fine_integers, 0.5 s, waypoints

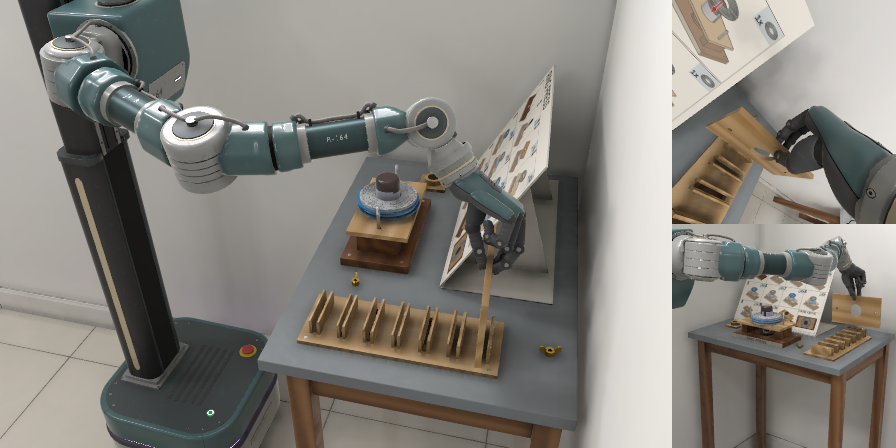R 782 -241 946, 2 -32 -95, 100 9 -1, 3, tips 15 36 125, 24 54 125, 6 54 127, -10 40 61, -20 38 54. Base. Camera 842 -1023 1540, -29 77 -56, 95 32 -5
78199,-24073,94569,19483,21248,-3319,342,1492,3592,12457,2419,5434,12494,568,5435,12662,-957,3965,6084,-2024,3828,5419,0,0,0

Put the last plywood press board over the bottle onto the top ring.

70938,-17030,99953,11232,20907,-7956,0,1767,6166,11374,2162,4424,12040,515,4283,12100,-978,3992,6081,-1962,3815,5395,1,-10,1
